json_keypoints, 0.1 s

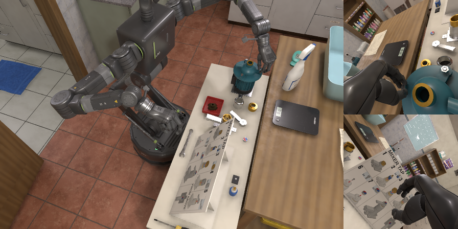R 386 -392 1072, 43 -20 -88, 86 41 32, 35, tips 15 22 125, 24 72 126, 6 72 125, -10 40 66, -21 39 60. L 561 229 974, 0 1 -100, -82 57 0, 6, tips 16 -35 124, 24 -55 126, 6 -56 125, -10 -42 59, -22 -41 53. Base. Camera 708 -831 1976, -33 46 -82, 85 53 -4
{"right": {"points": [335.0, -368.2, 1177.9, 362.3, -403.2, 1063.0, 409.7, -380.6, 1080.7], "thumb": [15.0, 21.6, 124.6], "index": [23.6, 72.1, 125.8], "middle": [6.3, 71.9, 125.1], "ring": [-9.8, 40.1, 66.2], "little": [-21.1, 38.7, 59.7]}, "left": {"points": [560.7, 227.9, 1093.9, 550.3, 236.1, 973.9, 571.9, 221.3, 973.9], "thumb": [15.6, -34.7, 124.2], "index": [23.8, -55.2, 125.6], "middle": [6.3, -56.4, 125.4], "ring": [-9.6, -41.8, 58.5], "little": [-21.8, -41.3, 53.0]}, "base": [0.0, 0.0, 0.000]}

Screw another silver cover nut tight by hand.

{"right": {"points": [334.7, -368.1, 1178.0, 362.0, -403.2, 1063.1, 409.5, -380.6, 1080.9], "thumb": [15.2, 21.2, 124.5], "index": [23.6, 72.1, 125.7], "middle": [6.2, 71.2, 125.0], "ring": [-9.8, 40.2, 66.2], "little": [-20.8, 38.6, 59.8]}, "left": {"points": [561.0, 228.6, 1093.9, 555.0, 237.1, 973.9, 566.4, 220.7, 973.8], "thumb": [14.4, -39.5, 122.5], "index": [22.9, -51.6, 124.4], "middle": [6.1, -53.3, 123.8], "ring": [-9.7, -41.9, 58.4], "little": [-21.2, -40.5, 53.6]}}
